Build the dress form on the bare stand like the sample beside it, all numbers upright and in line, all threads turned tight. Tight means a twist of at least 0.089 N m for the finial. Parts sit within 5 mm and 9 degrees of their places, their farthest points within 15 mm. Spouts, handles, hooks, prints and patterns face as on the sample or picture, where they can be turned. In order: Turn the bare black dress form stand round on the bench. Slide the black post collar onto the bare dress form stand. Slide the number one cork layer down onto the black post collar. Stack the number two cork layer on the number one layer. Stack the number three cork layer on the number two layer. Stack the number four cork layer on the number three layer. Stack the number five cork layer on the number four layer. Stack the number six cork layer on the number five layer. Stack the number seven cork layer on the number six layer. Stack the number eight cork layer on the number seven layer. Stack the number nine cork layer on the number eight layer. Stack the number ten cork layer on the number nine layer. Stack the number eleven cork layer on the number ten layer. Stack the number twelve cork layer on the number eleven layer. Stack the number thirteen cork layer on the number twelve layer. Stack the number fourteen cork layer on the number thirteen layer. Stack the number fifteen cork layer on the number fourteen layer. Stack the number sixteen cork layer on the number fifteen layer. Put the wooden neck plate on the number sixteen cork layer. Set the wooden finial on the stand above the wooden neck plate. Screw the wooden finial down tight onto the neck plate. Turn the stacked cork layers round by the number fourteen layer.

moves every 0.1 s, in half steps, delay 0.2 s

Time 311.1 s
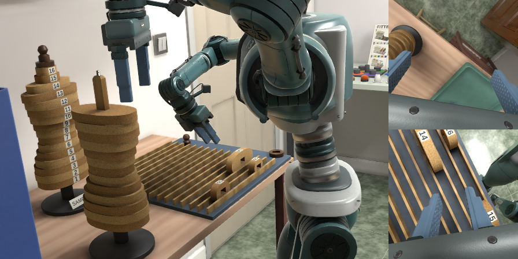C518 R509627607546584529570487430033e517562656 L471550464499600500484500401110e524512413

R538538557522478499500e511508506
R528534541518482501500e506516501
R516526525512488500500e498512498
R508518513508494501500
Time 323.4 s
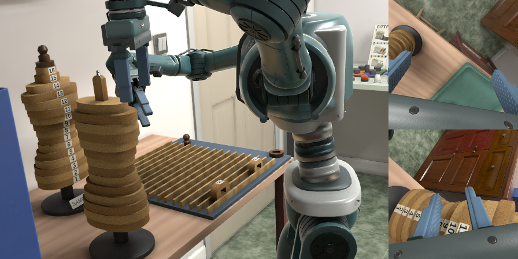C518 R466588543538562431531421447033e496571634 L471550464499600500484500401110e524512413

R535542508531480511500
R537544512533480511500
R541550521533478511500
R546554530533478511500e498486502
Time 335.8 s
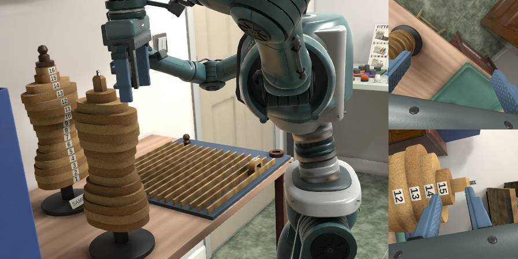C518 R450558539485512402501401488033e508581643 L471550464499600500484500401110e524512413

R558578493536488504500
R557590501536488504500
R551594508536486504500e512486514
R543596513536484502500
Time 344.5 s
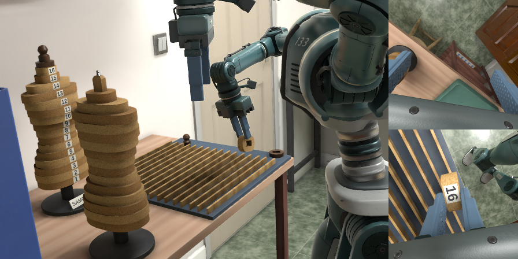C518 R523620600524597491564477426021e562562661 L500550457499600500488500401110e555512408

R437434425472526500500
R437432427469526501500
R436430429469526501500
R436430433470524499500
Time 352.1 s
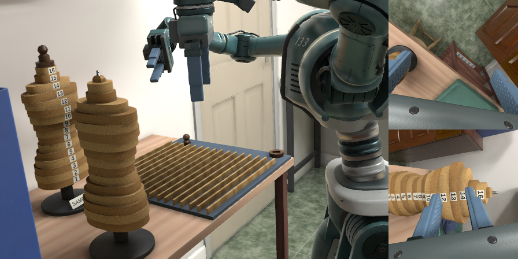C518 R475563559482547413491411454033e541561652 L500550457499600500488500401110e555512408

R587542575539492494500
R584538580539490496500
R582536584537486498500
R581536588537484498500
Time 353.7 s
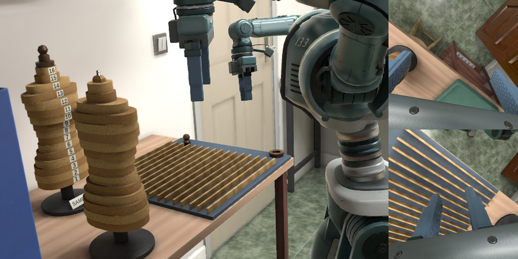C518 R535603623502597475532475409033e608548659 L500550457499600500488500401110e555512409

R558578568511462506500
R558578568512464504500e538486480
R556578566512464504500e527490484
R553578563513466506500e518492487
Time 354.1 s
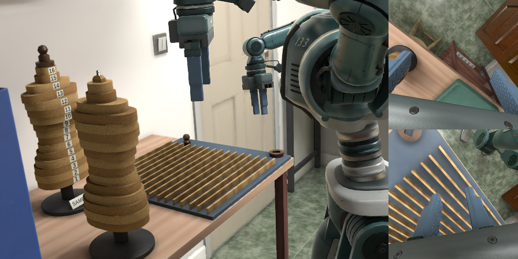C518 R547620638503598482556483419033e618544655 L500550457499600500488500401110e555512409

R544580556513470506500
R536578544514474504500
R524568530514480504500
R513556518512488504500
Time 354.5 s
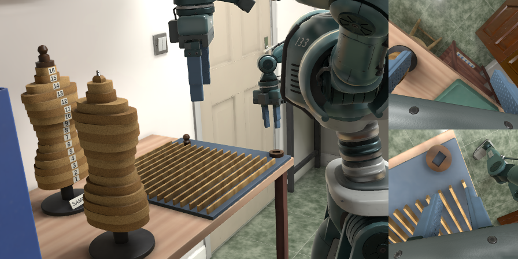C518 R556637650502600492573493433033e619543654 L500550457499600500488500401110e555512409

R505540507508494503500
R502524502506496503500
R500512500
hold
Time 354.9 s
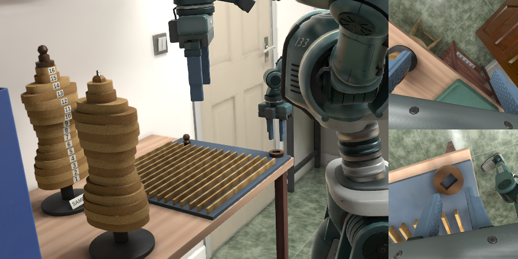C518 R559648654500600499579500439033e616543655 L500550457499600500488500401110e555512409

hold
hold
R500498500500500500530
hold
hold
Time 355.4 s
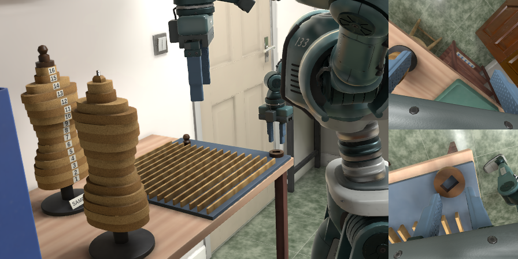C518 R559648654500600500579500439037e616543656 L500550457499600500488500401110e555512409

hold
hold
hold
R500504502
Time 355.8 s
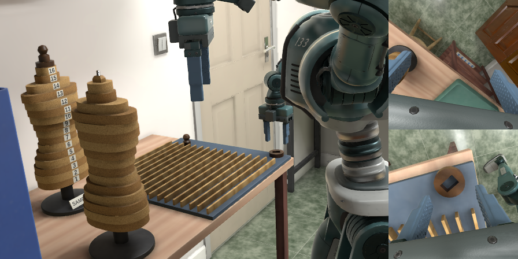C518 R559648654500600500579500439063e616543655 L500550457499600500488500401110e555512409

R499510504
R499520506500500498500
R499530506
R499538506e478518513
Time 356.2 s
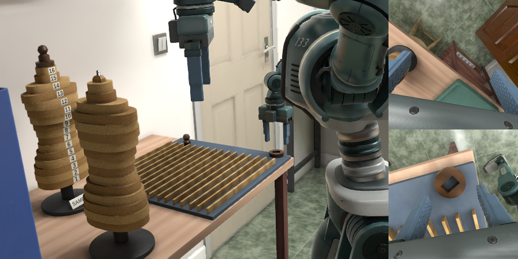C518 R559650654500600500579500439063e614544656 L500550457499600500488500401110e555512409

R499540504e476520512
R500534502
R500524502
R500514500
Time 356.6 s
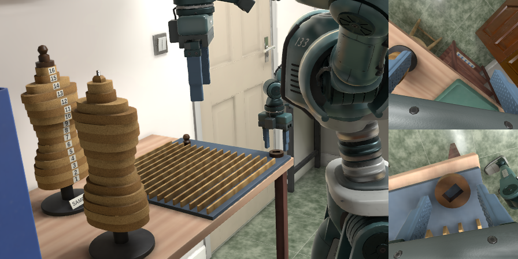C518 R558658655500600500579500439063e609547659 L500550457499600500488500401110e555512408

hold
R500502500
hold
hold
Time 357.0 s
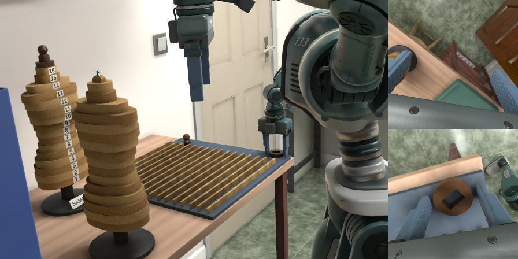C518 R558660655500600500579500439063e608548659 L500550457499600500488500401110e555512408

R500500500502500500460
R500500500502500500460
R500500500500500500460
R500500500498500500460
R500500500500500500490
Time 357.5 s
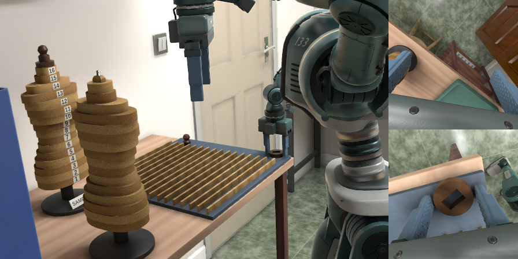C518 R558660655500600501579500439051e608548660 L500550457499600500488500401110e555512408

R500500500500500500490
R500496500500500498490
R500488500500502498500
R495476495499504496500
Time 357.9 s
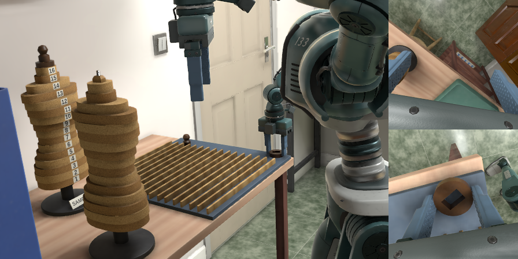C518 R558660655500600500579500439050e608548660 L500550457499600500488500401110e555512408

R486466488497504491500
R470460475496506487500
R455458465495510483500
R439458452493514481500
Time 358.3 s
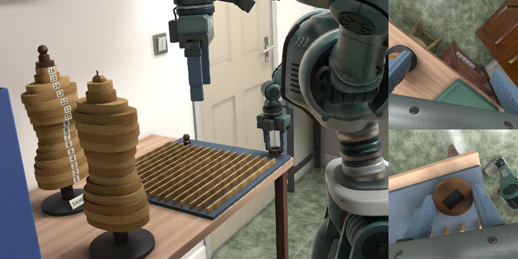C518 R557654654505600499578496437050e608548659 L500550457499600500488500401110e555512408

R428462444492514476500
R421462439492512474500
R419460437492510472500
R421454437494508473500
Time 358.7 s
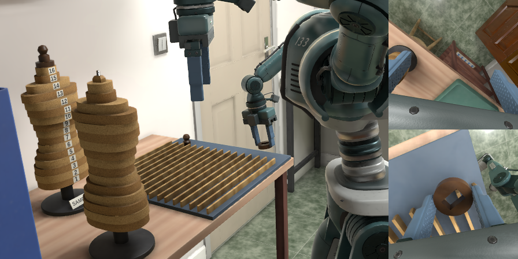C518 R544646643520598493570481431050e593554663 L500550457499600500488500401110e555512408

R423450439496506473500
R424448443500502476500e384516490
R426448446503500478500
R435452451507498483500
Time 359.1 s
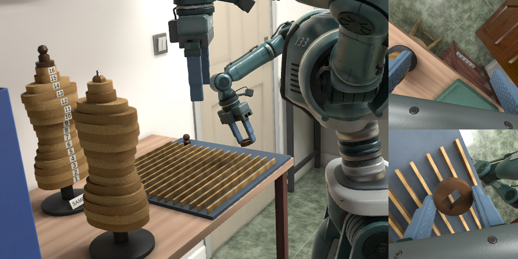C518 R528636630538592488561466429050e569560663 L500550457499600500488500401110e555512408

R448460459506496485500
R462470472506496489500
R477480482
R489490490502500498500
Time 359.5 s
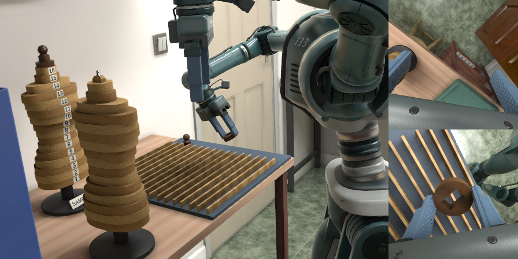C518 R516626620549587493558462428050e552560658 L500550457499600500488500401110e555512409

hold
R498500498
hold
hold
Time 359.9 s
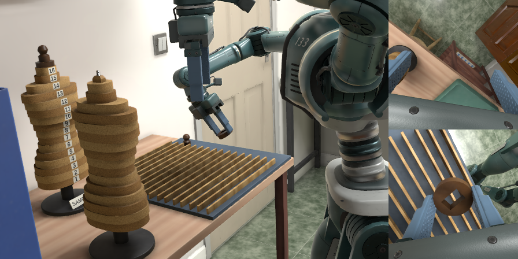C518 R513624618551586495558462428050e550560657 L500550457499600500488500401110e555512409

hold
B501500501
B504500508
B510500522
B517500539
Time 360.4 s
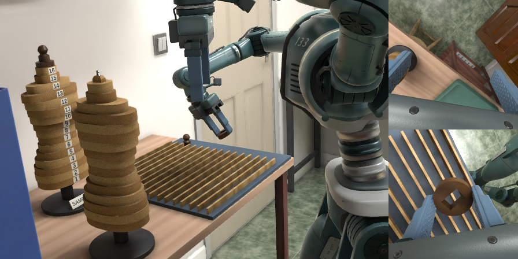C518 R511624617551586495559462429050e548560657 L500550456499600500489500401110e555512408

R498500500500498498500 B523500553
B528500564
B531500571
B533500574
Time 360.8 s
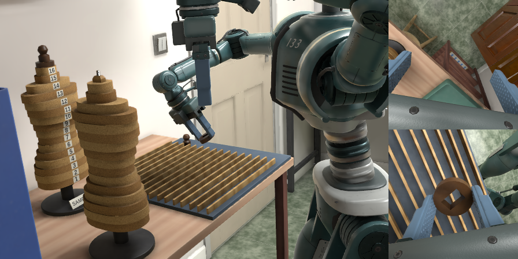C518 R488624605551586504569461439050e522560651 L503550444499600500505500400110e563512406

B532500572
B529500567
B525501558
B519500545
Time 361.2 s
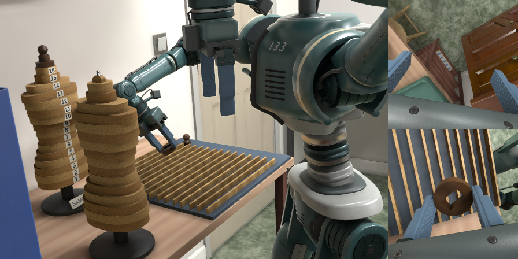C518 R462624584550586515580461455050e484560636 L508550430499600500525500403110e576512405

B513500530
B506500514
hold
hold
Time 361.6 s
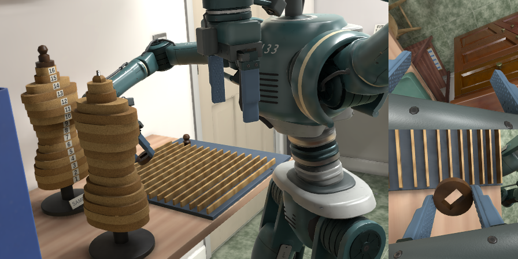C518 R453624575548586518583461461050e468560626 L511550424500600500533500405110e582512405

hold
hold
hold
R498492498500502502500
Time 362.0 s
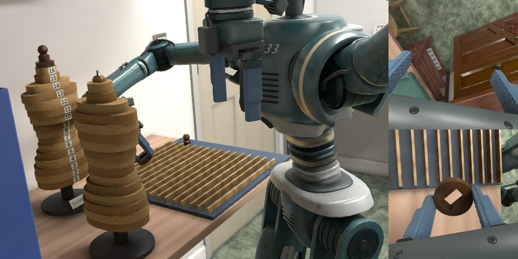C518 R454624575548586518583461461050e469560626 L511550424499600500532500405110e582512405

R499480494
R496462487497504506500
R491444480494506509500
R488424472492510511500
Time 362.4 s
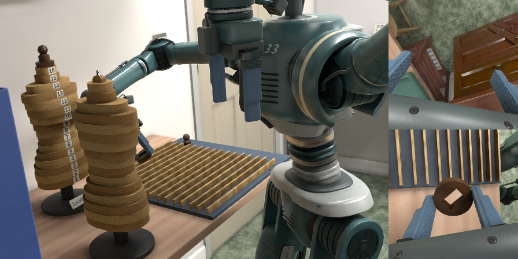C518 R453619573546587516584463459050e469559626 L511550424500600500532500405110e582512405

R485408465490512513500
R484398461488514514500
R482396459487514516500
R483394457490516515500e493462491
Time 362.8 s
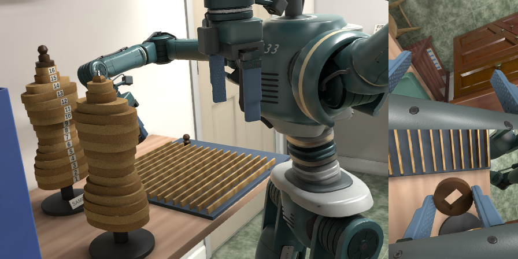C518 R451602567539592507583467455050e470554627 L511550424500600500532500405110e582512405

R483394457490518513500e490460486
R483394455490522513500e489462482
R483396455490526511500e487462478
R483396453491530509500e486462473
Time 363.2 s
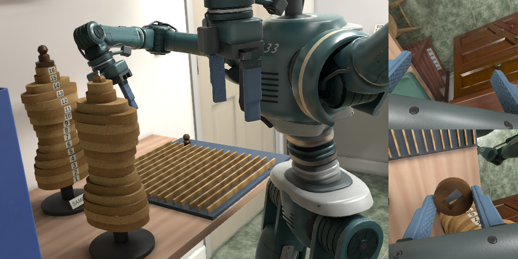C518 R447577557529596493579472445050e468546625 L511550424500600500532500405110e582512405

R481394452491534507500e487456470
R481396452493534505500e486452463
R482402450495532505500
R477416444499530508500e487444451
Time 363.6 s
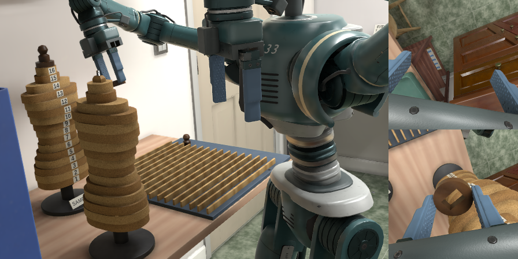C518 R444558549523596483567472431050e465537618 L511550424500600499532500405110e582512405

R472432435502526511500e489436442
R467454426512520512500e490430423
R466476420518514513500e490434407
R470494420522512514500e495444406
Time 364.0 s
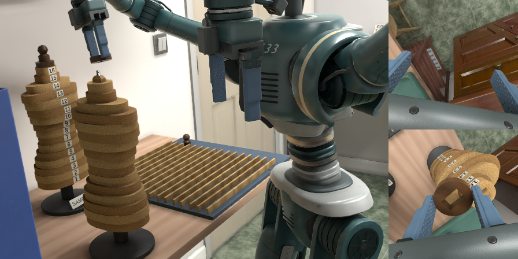C518 R439543536513597482555478419050e463524605 L511550425499600499532500405110e582512405

R476504431522510514500e502450413
R488510449519508511500e504464434
R497510467515506508500
R502508486507506507500
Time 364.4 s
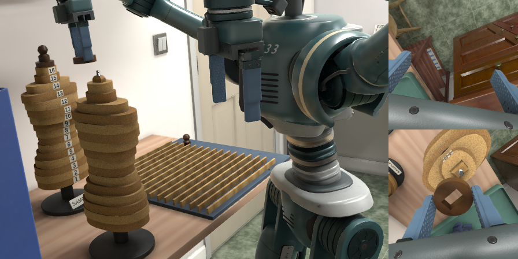C518 R435543521504600496550495413050e463514588 L511550424500600499532500405110e582512405

R507506497
R506502503500502502500
hold
hold
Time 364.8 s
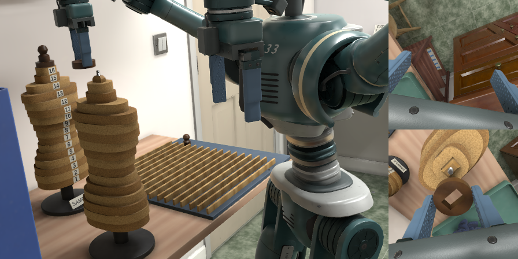C518 R435544519500600500547500412050e463513586 L511550425500600499532500405110e582512405

hold
R506502503
R513504506
R521506507500498498500
R525508510501498496500
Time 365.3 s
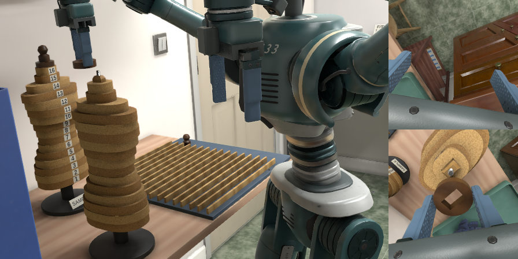C518 R437545520500600500547500412050e463513587 L511550424500600500532500405110e582512405

R523508510
R517506507
R510502504500500498500
R504500501
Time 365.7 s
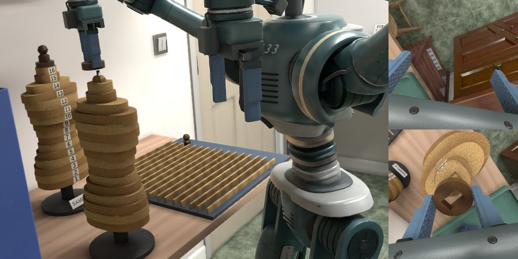C518 R441546522502600500548499412050e463514590 L511550424500600500532500405110e582512405

hold
hold
R500502500
R500506500
R500510500
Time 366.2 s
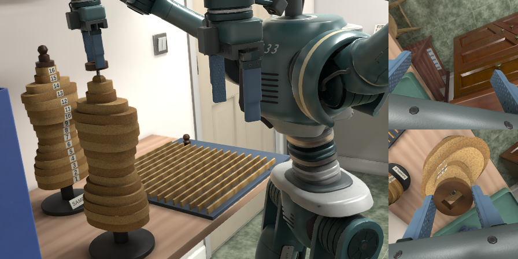C518 R442546522502600500548499412050e463514590 L511550424500600500532500405110e582512405

R500512500
R500510500
R500510500
R500510500
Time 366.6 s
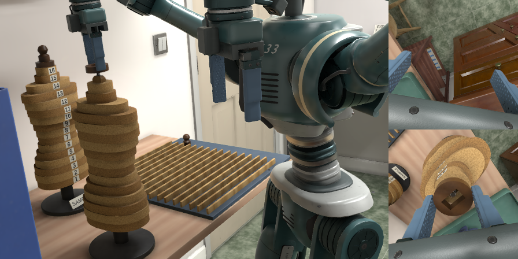C518 R442549522502600500548499412050e463515591 L511550424500600500532500405110e582512405

R500512500
R500512500
R500510500
R500510500
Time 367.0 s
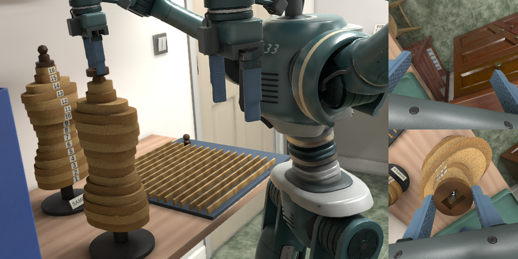C518 R442551522502600500548499412050e462516591 L511550424500600500532500405110e582512405

R500510500
R500510500
R500510500
R500510500
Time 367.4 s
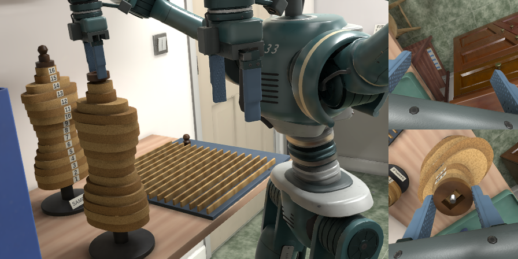C518 R442553522502600500548499412050e462516592 L511550424500600500532500405110e582512405

R500510500
R500508500
R500500500500500500500
hold
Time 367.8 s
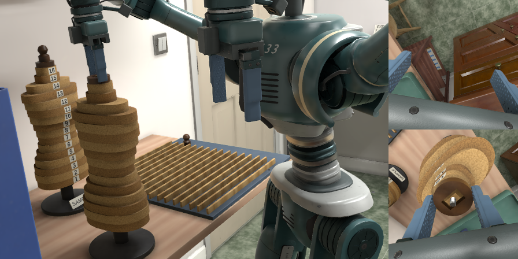C518 R442554522502600500548499412050e462517592 L512550424499600499532500405110e582512405

hold
hold
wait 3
R500500500502508500500
R500500502502520500500
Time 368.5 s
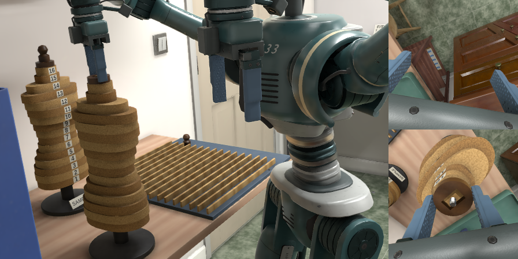C518 R442554522502600500548499412050e462517592 L511550424499600500532500405110e582512405

R500500502502538500500
R500498500502554500500
R500498500502566500500
R500498500502572500500e510484502
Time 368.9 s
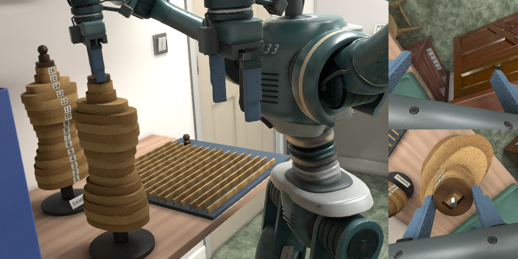C518 R442554522502600501527500404050e462516592 L511550424500600500532500405110e582512405

R500498500502574500500
R500500502502574500500
R500500502502572500500
R502500502504572501500e512482500
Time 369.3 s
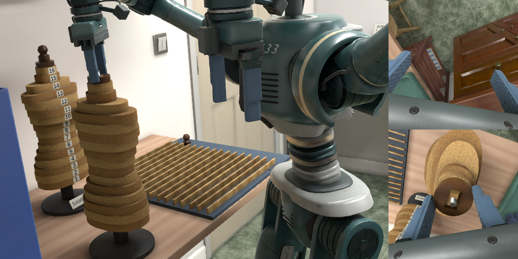C518 R442554522503600500472500404050e464514592 L511550424500600500532500405110e582512405

R502500502504572501500
R502500502504572501500
R502500502502570498500
R502500502502566498500e511484498
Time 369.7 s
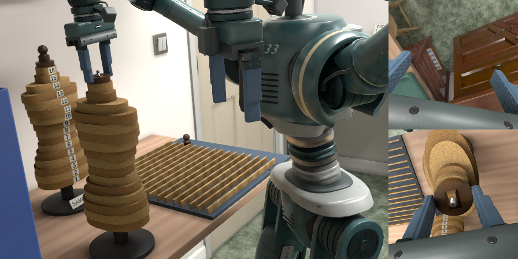C518 R442554522502600500435501424050e466511592 L511550424500600500532500405110e582512405

R502500502502550498500
R504500503504534501500
R504500503502518498500
R504500503502508498500
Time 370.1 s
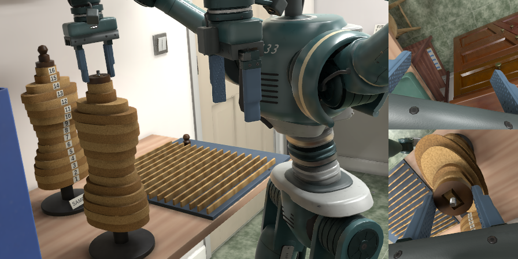C518 R442554522502600499413501452050e467508592 L511550424500600500532500405110e582512405

hold
hold
R502500500500502500500
hold
hold
hold
R500500500
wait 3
R500500500500500500513
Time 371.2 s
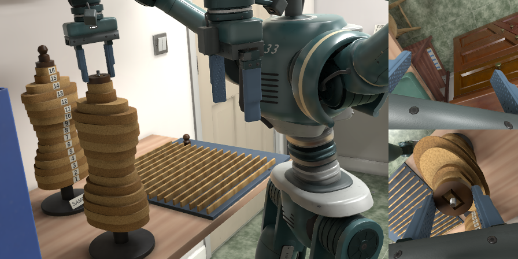C518 R442554522502600499412501452050e467508592 L511550424500600500532500405110e582512405

hold
hold
hold
hold
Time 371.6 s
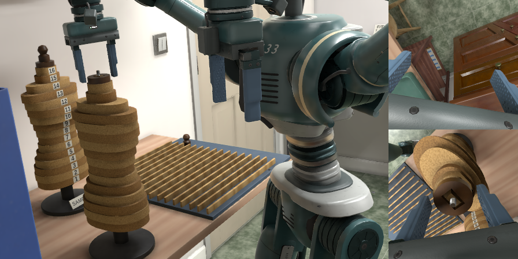C518 R442554522502600499412501452063e467508592 L511550424500600500532500405110e582512405

hold
R502492500
R502482502502502498500
R502466502
R500454500
R500446500
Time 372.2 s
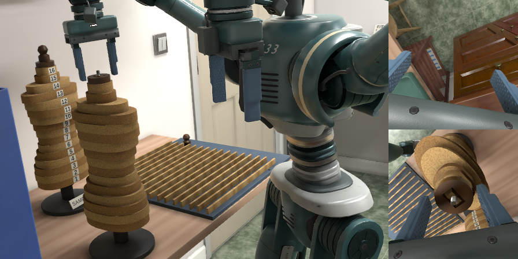C518 R442552522503600500412502453063e468507591 L511550424500600500532500405110e582512405

R500448500
R500460500
R498476500
R498490500
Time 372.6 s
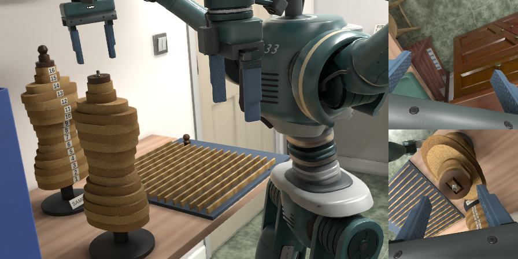C518 R442541522503600500412502453063e470505589 L511550424500600499532500405110e582512405

hold
hold
R501502508498498502483
R501506518497496504500
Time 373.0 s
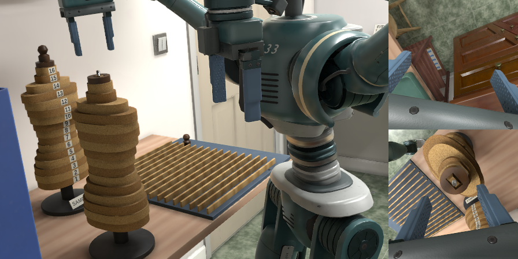C518 R442539522503600500412502453063e470504588 L511550424500600500532500405110e582512405

R500512536495492507500e511504548
R500520553493488509500
R499528573490484513500
R498534587487480516500
